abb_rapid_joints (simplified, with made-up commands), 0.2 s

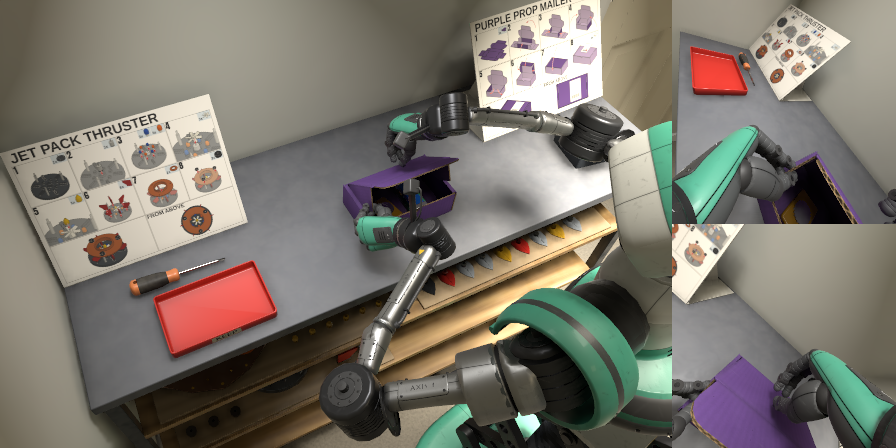R joints 86 14 -67 90 42 -97 66, 566 32 164, 1 0 -100, 100 -5 1, 4, tips 15 37 125, 23 57 126, 6 56 125, -10 40 66, -22 39 60. L joints 54 52 -63 129 9 -85 157, 537 133 90, 70 -49 -51, -44 -87 23, 0, tips 20 -37 124, 24 -51 126, 5 -45 122, -10 -43 56, -22 -42 51. Torso joints 239. Base. Camera -30 660 1035, 49 -37 -79, -60 -80 1
T_ROB_R: MoveAbsJ [86.1,13.6,-66.7,89.8,41.8,-97.0,66.0], v10, fine, tool0;
T_ROB_R: g_MoveTo 3.8;
T_ROB_R: Set_thumb [15.3,37.4,124.8];
T_ROB_R: Set_index [23.5,56.6,125.6];
T_ROB_R: Set_middle [5.8,55.8,125.4];
T_ROB_R: Set_ring [-9.9,40.4,65.8];
T_ROB_R: Set_little [-21.7,38.5,59.5];
T_ROB_L: MoveAbsJ [53.9,51.7,-63.1,128.8,9.2,-84.5,157.5], v10, fine, tool0;
T_ROB_L: g_MoveTo 0.0;
T_ROB_L: Set_thumb [19.6,-37.0,124.2];
T_ROB_L: Set_index [24.3,-51.1,125.9];
T_ROB_L: Set_middle [5.2,-45.3,121.7];
T_ROB_L: Set_ring [-10.0,-43.1,55.9];
T_ROB_L: Set_little [-22.0,-41.8,50.8];
Set_torso [238.6];
Set_base [0.0,0.0,0.0];

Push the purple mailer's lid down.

T_ROB_R: MoveAbsJ [85.5,14.0,-66.8,92.9,40.7,-100.9,70.8], v80, fine, tool0;
T_ROB_R: g_MoveTo 3.1;
T_ROB_R: Set_thumb [15.2,37.6,124.8];
T_ROB_R: Set_index [23.4,56.7,125.6];
T_ROB_R: Set_middle [5.9,55.8,125.5];
T_ROB_R: Set_ring [-10.0,40.1,66.3];
T_ROB_R: Set_little [-21.4,38.6,59.6];
T_ROB_L: MoveAbsJ [53.9,51.8,-63.0,128.7,9.3,-84.3,157.4], v10, fine, tool0;
T_ROB_L: g_MoveTo 0.1;
T_ROB_L: Set_thumb [21.8,-51.9,118.8];
T_ROB_L: Set_index [22.3,-45.0,123.8];
T_ROB_L: Set_middle [6.1,-47.7,122.2];
T_ROB_L: Set_ring [-10.3,-42.5,56.1];
T_ROB_L: Set_little [-21.4,-41.3,51.1];
Set_base [0.0,-0.1,0.0];
